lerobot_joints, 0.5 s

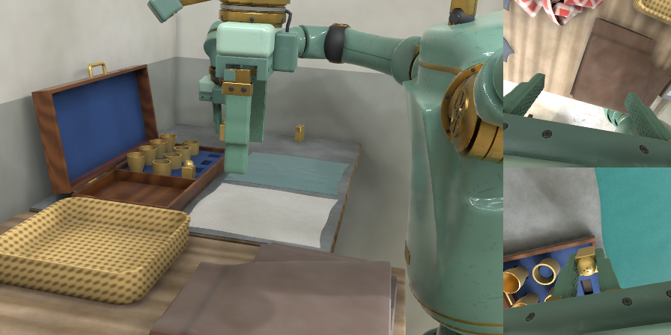R joints 110 57 -95 91 -135 119 -90, 555 -382 87, -3 -17 -98, -99 11 1, 23. L joints 20 129 7 115 162 -101 55, 397 386 259, 0 0 -100, 0 -100 0, 110. Torso joints 201. Base. Camera 317 954 411, 12 -95 -29, -99 -14 5
{"right_j1.pos": 110.3, "right_j2.pos": 56.5, "right_j3.pos": -94.9, "right_j4.pos": 91.3, "right_j5.pos": -134.7, "right_j6.pos": 119.2, "right_j7.pos": -90.2, "right_grip.pos": 21, "left_j1.pos": 19.9, "left_j2.pos": 129.0, "left_j3.pos": 7.1, "left_j4.pos": 115.4, "left_j5.pos": 161.7, "left_j6.pos": -101.3, "left_j7.pos": 55.4, "left_grip.pos": 100, "t1.pos": 200.7, "forward.pos": 0.0, "left.pos": 0.0, "turn_left.pos": 0.0}

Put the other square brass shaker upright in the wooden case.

{"right_j1.pos": 107.0, "right_j2.pos": 51.6, "right_j3.pos": -94.1, "right_j4.pos": 86.1, "right_j5.pos": -134.5, "right_j6.pos": 115.7, "right_j7.pos": -88.3, "right_grip.pos": 16, "left_j1.pos": 20.0, "left_j2.pos": 128.9, "left_j3.pos": 7.1, "left_j4.pos": 115.3, "left_j5.pos": 161.8, "left_j6.pos": -101.4, "left_j7.pos": 55.3, "left_grip.pos": 100, "t1.pos": 200.7, "forward.pos": 0.0, "left.pos": 0.1, "turn_left.pos": 0.0}
